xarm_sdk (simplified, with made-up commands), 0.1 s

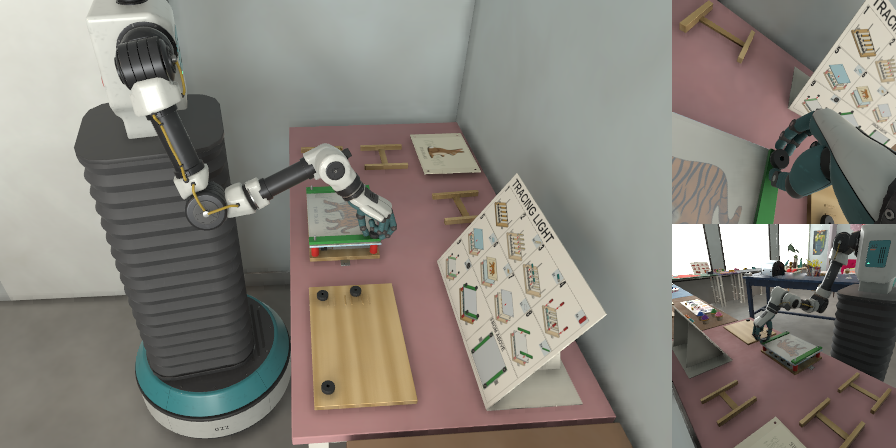R 479 -341 77, 0 0 -100, 94 -35 0, 25, tips 15 27 124, 23 66 125, 6 67 125, -10 40 66, -21 39 59. Base. Camera 144 -1298 906, 19 76 -62, 97 -24 1
arm.set_servo_cartesian([479.2, -341.3, 77.5, -180.0, 0.0, 69.5])
arm.set_gripper_position(219)
arm.move_thumb(15.0, 26.7, 124.4)
arm.move_index(23.3, 66.4, 125.2)
arm.move_middle(6.3, 66.5, 124.8)
arm.move_ring(-10.1, 39.9, 66.1)
arm.move_little(-21.1, 39.3, 59.2)
base.move(0.0, 0.0, 0.0)

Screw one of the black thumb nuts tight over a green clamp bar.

arm.set_servo_cartesian([479.1, -341.8, 77.5, -180.0, 0.0, 69.4])
arm.set_gripper_position(211)
arm.move_thumb(15.0, 29.2, 124.4)
arm.move_index(23.6, 64.1, 125.3)
arm.move_middle(6.3, 65.1, 125.0)
arm.move_ring(-10.2, 39.9, 66.2)
arm.move_little(-20.8, 39.3, 59.2)
base.move(0.1, 0.0, 0.0)
